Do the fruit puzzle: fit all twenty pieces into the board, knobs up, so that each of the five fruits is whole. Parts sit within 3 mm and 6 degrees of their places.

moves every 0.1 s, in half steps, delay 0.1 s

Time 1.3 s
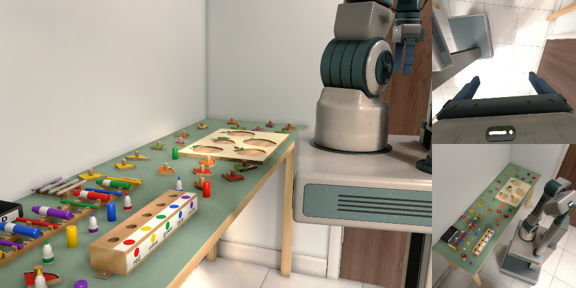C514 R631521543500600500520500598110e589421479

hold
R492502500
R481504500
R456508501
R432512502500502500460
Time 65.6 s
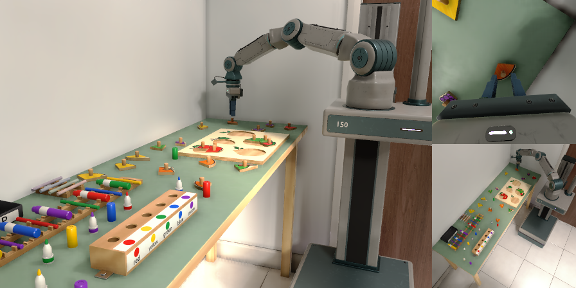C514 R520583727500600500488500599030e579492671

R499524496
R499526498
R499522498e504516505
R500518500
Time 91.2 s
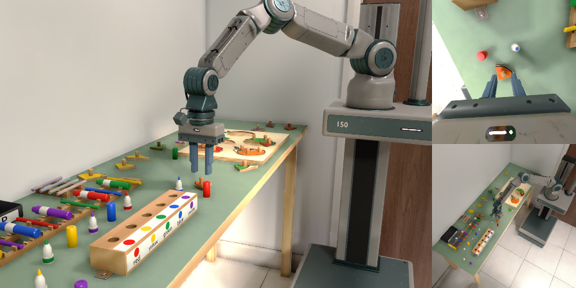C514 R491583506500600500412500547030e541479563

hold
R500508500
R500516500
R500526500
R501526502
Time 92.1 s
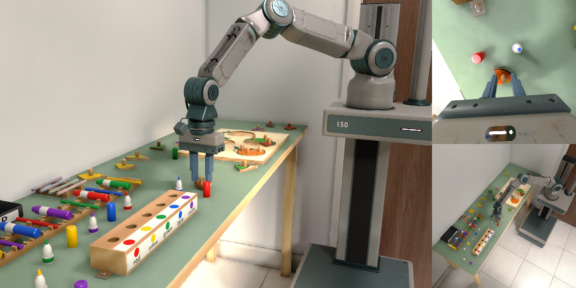C514 R491590506500600500412500547030e540483561

hold
R501498502500500500470
hold
R500500500
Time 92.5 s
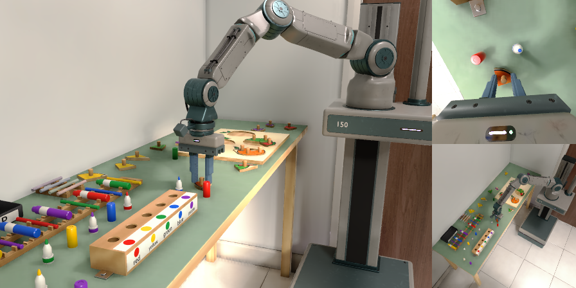C514 R491590506500600500412500547012e540483562

hold
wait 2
R502488499
R503474503500502500500e502484512
R507454515500510500500
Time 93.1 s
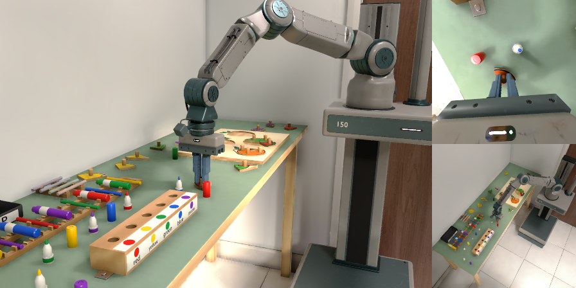C514 R491589506500600500412500547011e540482562

R513442529500520500500
R527440553500540500500
R537450574500560500500
R543466587500572500500
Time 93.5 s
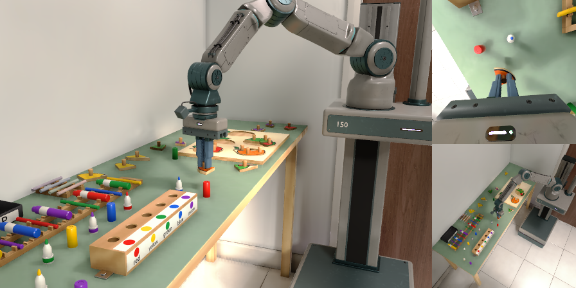C514 R494579512500600500419500559011e543472567

R544480589499574498500
R547492590499574498500
R545496591501574498500e533446532
R547498590502574499500e532452528
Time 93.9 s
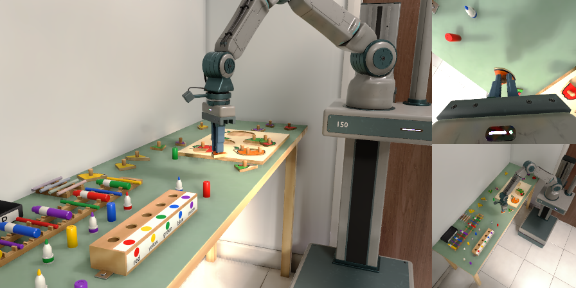C514 R504574532500600500465500594011e552453576

R547500590500576500500e533456525
R547502590500576500500
R545500591499574498500
R545500591499574498500
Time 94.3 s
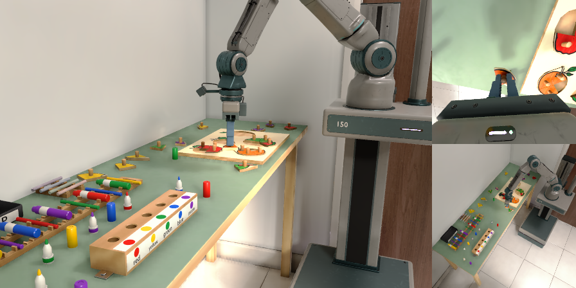C514 R512574549499600500512500599011e557447580

R545500591500574500500
R545500591500574500500
R544500589500574500500
R545502591501574498500
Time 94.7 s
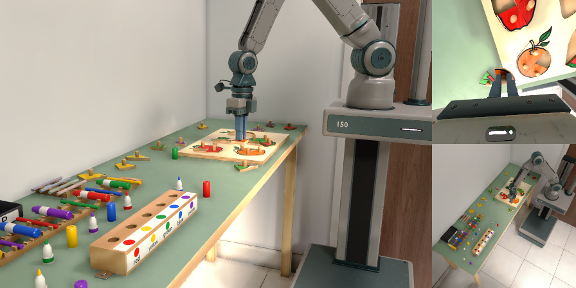C514 R522574570499600500565501576011e565439585

R544504589501572498500
R539512580500566500500
R534522569500556500500
R523536549500538500500
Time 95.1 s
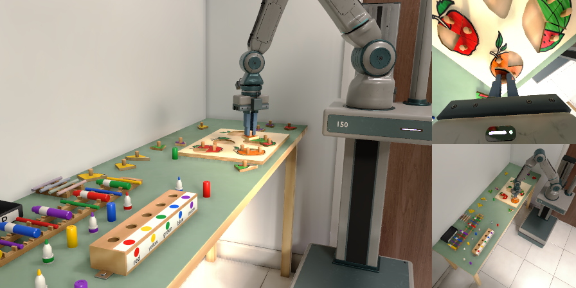C514 R529575585500600500591500541011e567437589

R516542531500522500500
R509538514
R504526505
R500512500
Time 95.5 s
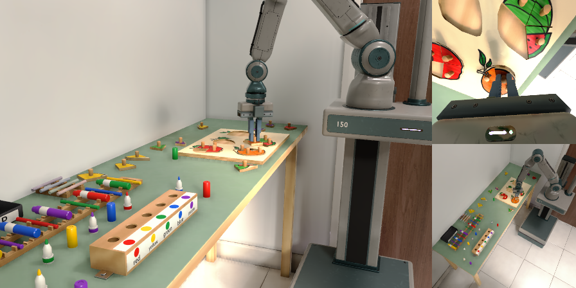C514 R533583593500600500598500522011e562442592

hold
hold
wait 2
R500504500500494500500
R502508499500488500500
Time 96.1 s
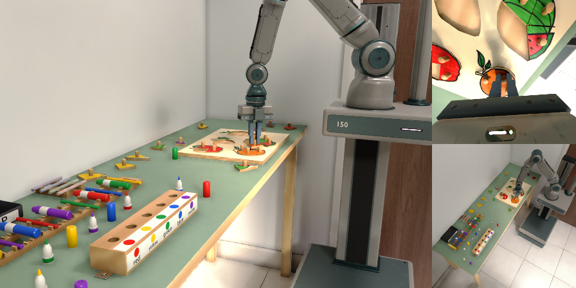C514 R533584593500600500597500522011e561442592

R502510499500490500500
R500510500
R499508498
R498504494
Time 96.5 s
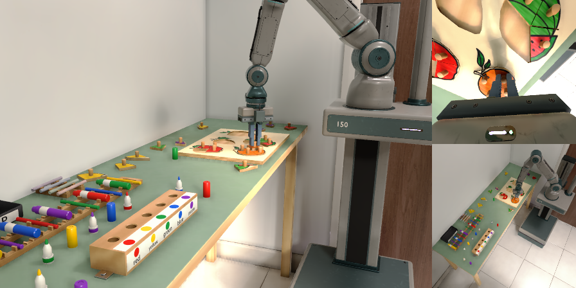C514 R533586593500600500596500528011e560443592

R498504494
R499508498
R501510502
R501506502
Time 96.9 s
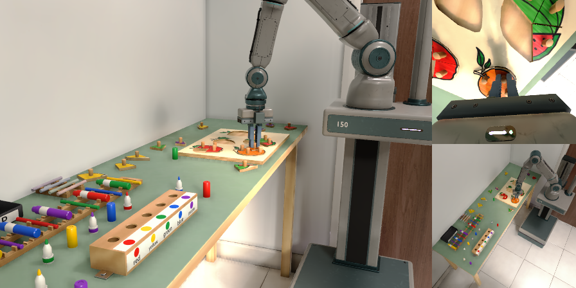C514 R533588592500600500596500528011e558445592

hold
R502502499
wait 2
R500502500500500500519
hold
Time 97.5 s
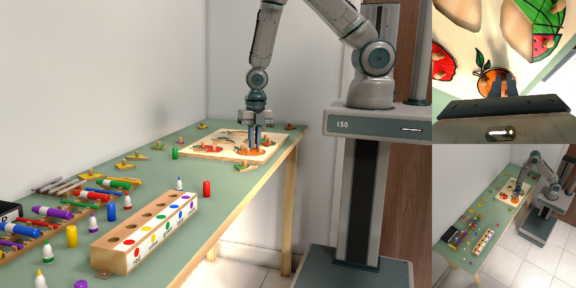C514 R533588592500600500596500528011e558445592

hold
hold
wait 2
R502488499
R500474494500498500500
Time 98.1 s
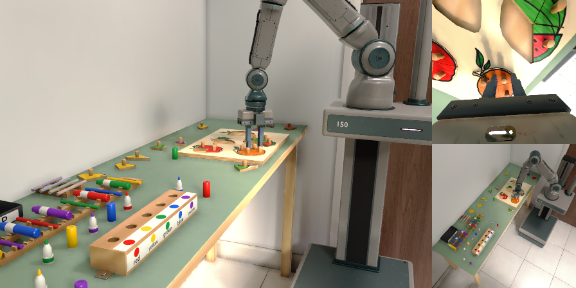C514 R533588592500600500596500528030e558445592

R495458476500488500500e531472491
R487452452500476500500e533470479
R477458419500458500500e524480463
R471474392502444499500e508494450
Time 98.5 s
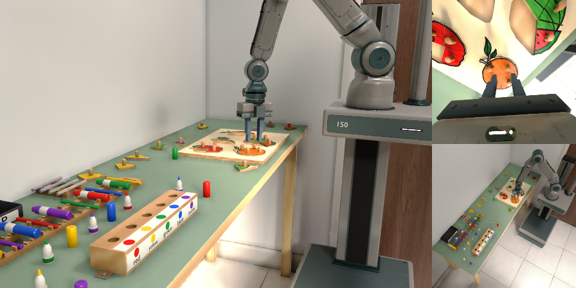C514 R531579583499600500590501543030e565439588

R469490378502438499500e494510445
R469498378500438500500e486518448
R472502389499442498500
R474504403500450500500
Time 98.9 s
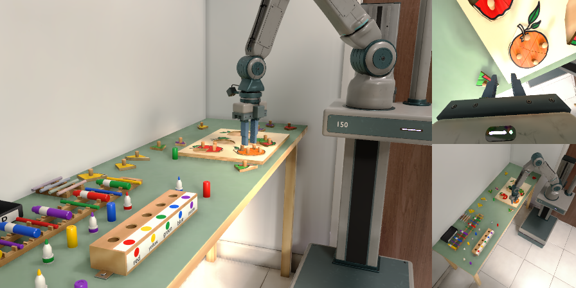C514 R525578559500600501564499577030e563442577

R482516426498464501500
R487524445498476501500
R493526471500486500500
R496522489
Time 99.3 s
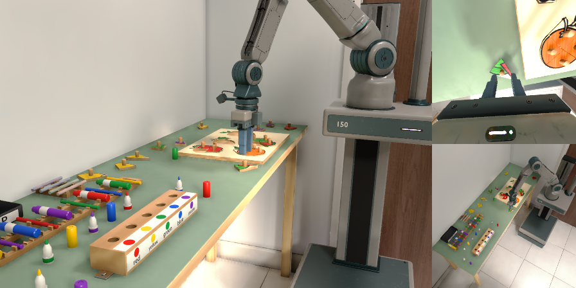C514 R522581547500600500548500588030e560446572

R499512498
hold
hold
hold
R499508502
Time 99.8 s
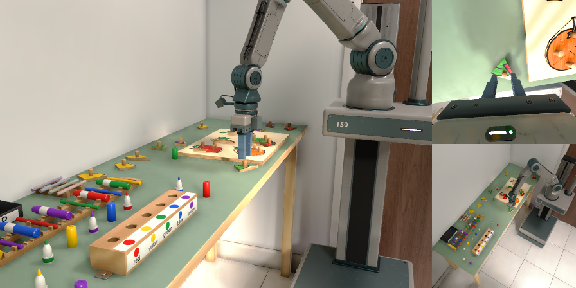C514 R522583546500600501547500588030e558448570

R499516504
R499524504
R501526502
R500524500
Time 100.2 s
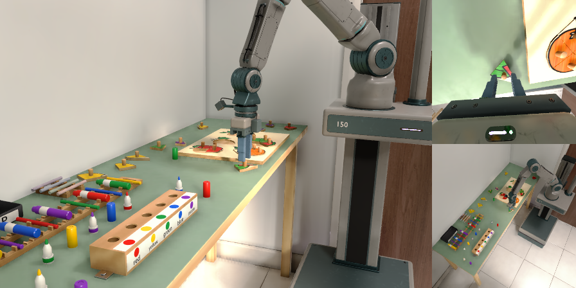C514 R522586547500600500547500588030e557450569

R498518501
hold
hold
R502500499
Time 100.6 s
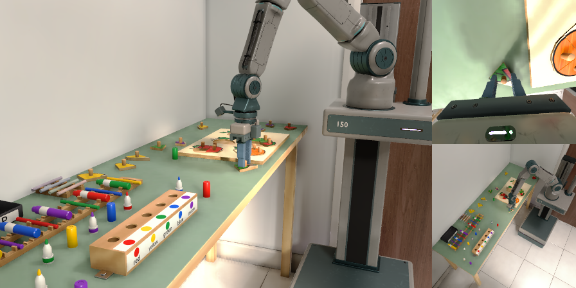C514 R521590547500600500547500588030e555453568

R502500499500500500470
hold
hold
hold
